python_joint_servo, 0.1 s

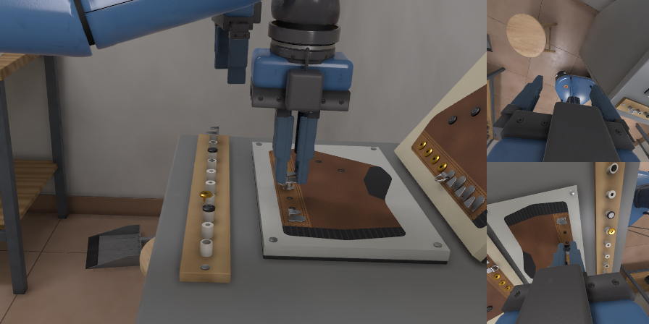R joints -3 18 87 0 -106 105, 544 -191 35, 0 0 -100, -98 22 0, 11. L joints -1 22 84 0 -106 1, 566 203 49, 0 0 -100, 0 -100 0, 94. Torso joints 842. Base. Camera 350 -703 266, 25 89 -38, 97 -24 5
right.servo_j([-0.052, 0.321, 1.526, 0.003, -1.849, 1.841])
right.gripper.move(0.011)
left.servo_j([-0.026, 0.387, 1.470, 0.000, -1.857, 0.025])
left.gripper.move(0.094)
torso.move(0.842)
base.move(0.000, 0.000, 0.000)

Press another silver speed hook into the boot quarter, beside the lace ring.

right.servo_j([-0.053, 0.321, 1.520, 0.001, -1.840, 1.843])
right.gripper.move(0.000)
